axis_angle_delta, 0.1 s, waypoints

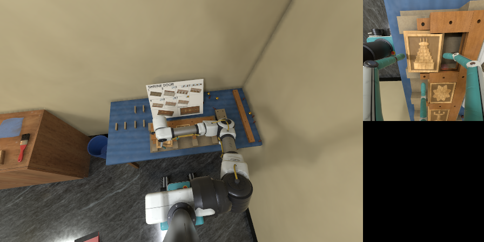R 414 32 75, 0 -10 -100, 85 -53 5, 115, tips 0 -65 199, 59 34 199, -52 29 199. Base. Camera 41 -13 1155, 43 -6 -90, -13 -99 0

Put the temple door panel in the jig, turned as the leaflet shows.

position: -0.6 0.1 1.0; rotation: -0.56 -0.83 -0.06 9.1; gripper: 11.3; thumb: 0.0 0.3 0.0; index: -0.4 -0.2 0.0; middle: -0.2 0.1 0.0
base: 0.0 0.0 0.0
